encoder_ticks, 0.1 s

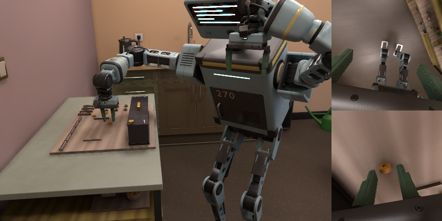R joints -34 110 50 93 96 -85 -17, 460 -511 46, -14 -10 -98, 58 -81 0, 34. L joints 146 35 -73 103 122 -115 78, 401 161 353, 0 0 -100, 0 -100 0, 110. Torso joints 387. Base. Camera 1254 519 546, -72 -60 -34, -63 78 -3
1658,3298,2619,3106,3136,1078,1859,34,3705,2452,1220,3217,3434,740,2935,110,387,0,0,2048

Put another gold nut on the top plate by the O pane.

1611,3445,2579,3006,3165,971,1874,34,3705,2452,1220,3217,3434,741,2934,110,387,0,0,2048
